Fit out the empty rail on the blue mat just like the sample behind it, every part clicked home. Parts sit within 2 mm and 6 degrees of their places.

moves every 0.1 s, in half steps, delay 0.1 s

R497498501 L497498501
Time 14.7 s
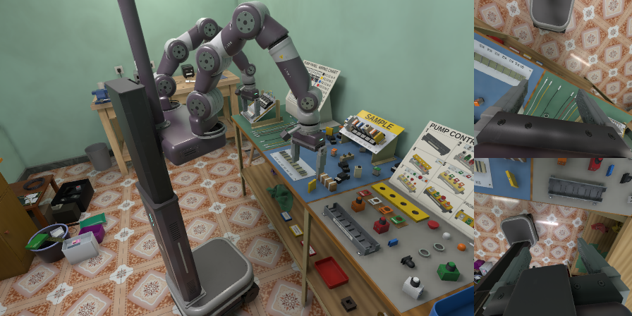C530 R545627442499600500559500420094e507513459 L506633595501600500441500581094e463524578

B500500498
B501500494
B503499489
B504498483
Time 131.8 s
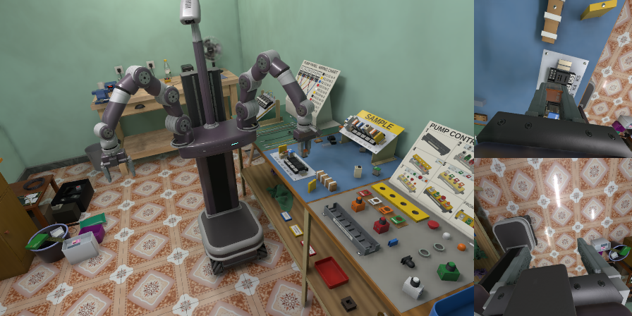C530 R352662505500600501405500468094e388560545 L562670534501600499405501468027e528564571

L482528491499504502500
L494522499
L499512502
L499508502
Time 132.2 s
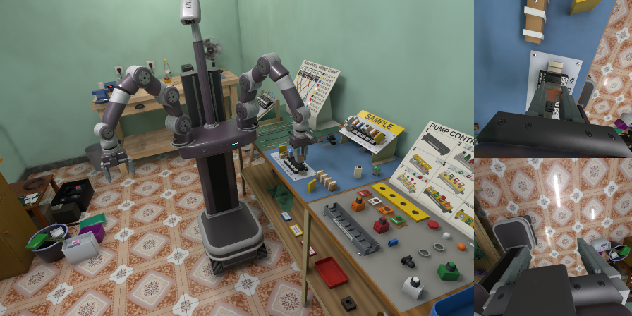C530 R352662505500600501405500468094e388560545 L560675533500600499405500469027e529566568

hold
hold
hold
L502502501
L504506502
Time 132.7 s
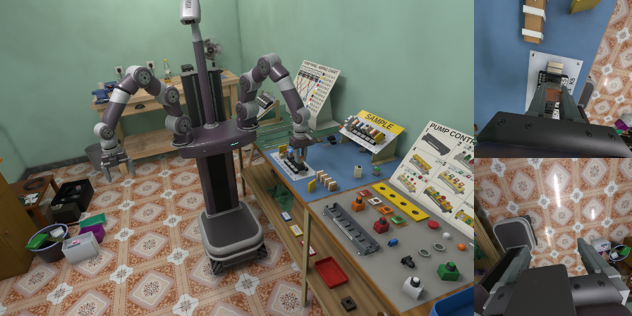C530 R352662505500600501405500468094e388560545 L560676532500600499405500469027e529567568

L502510501
L502510501
L502510501
L501512503
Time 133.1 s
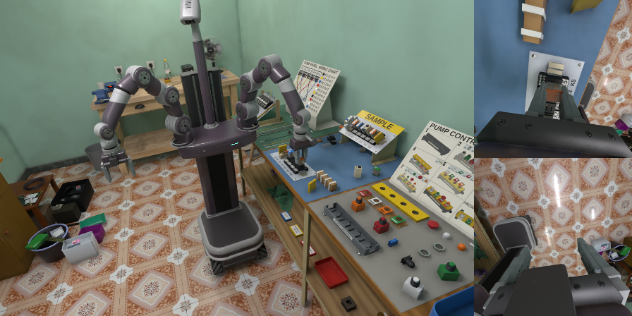C530 R352662505500600501405500468094e388560545 L560678532500600499405500469027e530568567

L501514503
L501518503
L501520503
L501522503
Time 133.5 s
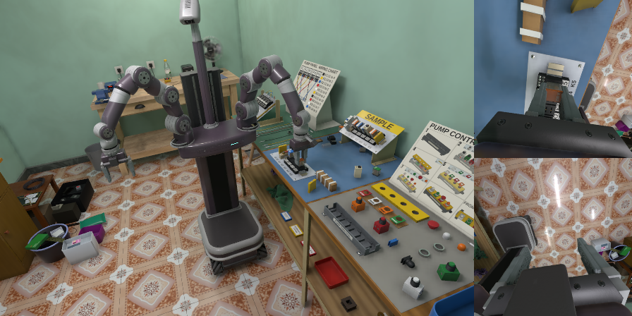C530 R351662505500600501405500468094e388560545 L560679532501600498405500469027e531569566

L501518503
hold
hold
L501512503
L501504503
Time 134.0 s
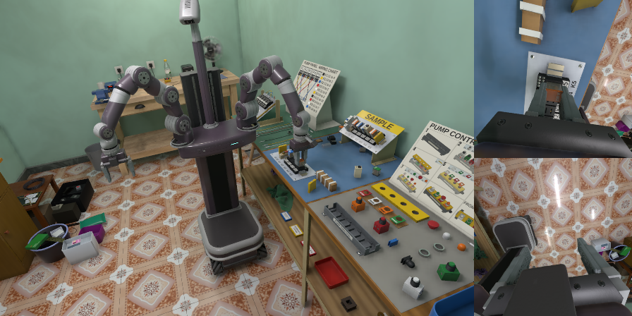C530 R351662505500600501405500468094e388560545 L560680532501600498405500469027e531569566

L501500503
L501498503
hold
hold
L501498503500500500511
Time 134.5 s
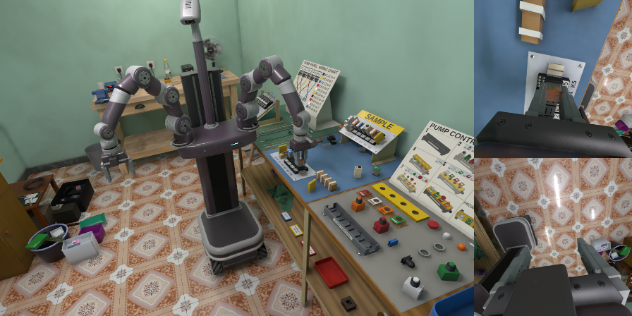C530 R352662505500600501405500468094e388560545 L560680532500600499405500469027e531569566

hold
hold
hold
L499488502
